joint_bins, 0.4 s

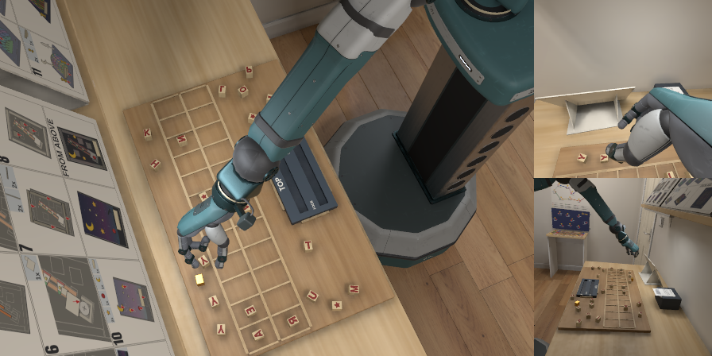R joints -18 56 81 4 59, 734 251 204, 10 57 -82, 88 -44 -20, 17, tips 15 25 124, 15 69 126, 6 43 75. Torso joints 779. Base. Camera 753 526 1206, -17 -35 -92, -92 38 2

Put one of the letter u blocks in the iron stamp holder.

110 121 163 103 54 44 128 128 128 128 128 128 128 128 128 128 128 128 128
